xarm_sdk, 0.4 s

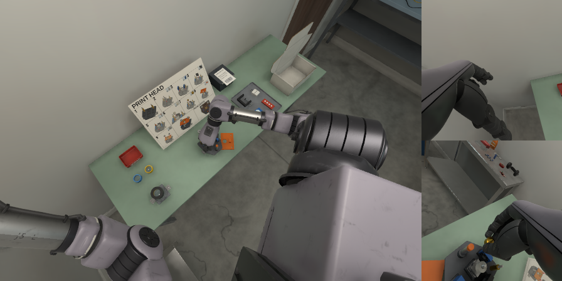R 302 -327 962, 1 3 -100, 4 100 3, 11, tips 15 33 125, 21 58 125, 5 59 125, -12 43 56, -28 40 51. L 606 140 1349, 0 0 -100, -100 0 0, 96, tips 15 12 123, 26 -105 124, 5 -106 125, -16 -106 122, -40 -102 103. Base. Head -66 68. Camera 183 -52 1764, 15 -34 -93, -92 -40 0
right.set_servo_cartesian([301.9, -327.0, 962.0, 178.4, 0.3, 177.5])
right.set_gripper_position(96)
right.move_thumb(14.9, 33.1, 125.0)
right.move_index(21.4, 58.4, 125.5)
right.move_middle(5.0, 59.5, 125.0)
right.move_ring(-11.8, 42.8, 55.7)
right.move_little(-27.7, 40.1, 50.8)
left.set_servo_cartesian([606.4, 140.1, 1349.1, -179.9, 0.0, -90.0])
left.set_gripper_position(850)
left.move_thumb(15.0, 12.0, 123.1)
left.move_index(25.9, -105.4, 124.4)
left.move_middle(5.0, -106.2, 125.3)
left.move_ring(-16.1, -106.4, 121.7)
left.move_little(-39.7, -102.0, 103.2)
base.move(0.0, 0.0, 0.0)
head.move(-66.4, 67.9)

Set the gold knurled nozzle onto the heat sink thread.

right.set_servo_cartesian([313.2, -365.2, 962.8, 176.9, -0.1, 199.6])
right.set_gripper_position(2)
right.move_thumb(16.8, 47.0, 121.1)
right.move_index(20.5, 51.3, 123.0)
right.move_middle(5.0, 53.8, 122.4)
right.move_ring(-11.6, 42.4, 56.1)
right.move_little(-27.5, 40.2, 50.8)
left.set_servo_cartesian([606.5, 140.3, 1349.1, -180.0, 0.0, -90.0])
base.move(-0.1, -0.1, 0.0)
